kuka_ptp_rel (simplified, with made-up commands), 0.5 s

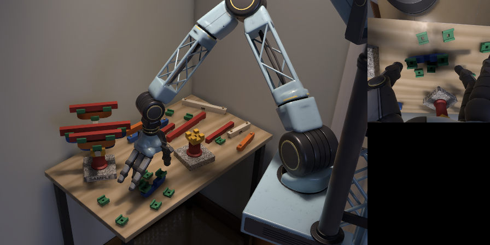R joints 39 44 51 123 -56 41 -23, 595 18 97, 0 0 -100, 29 96 0, 132, tips 0 -78 177, 30 124 157, 0 77 179, -30 125 157. Torso joints 469. Camera -102 1186 1226, 36 -74 -56, -89 -45 1

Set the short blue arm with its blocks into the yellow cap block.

PTP_REL {A1 0.16, A2 1.86, A3 -0.38, A4 0.02, A5 -2.92, A6 -0.20, A7 -7.01}
GRIP(143.1)
SET_thumb({thumb_x 0.0, thumb_y -3.9, thumb_z 0.0})
SET_middle({middle_x 0.0, middle_y 1.8, middle_z 0.1})
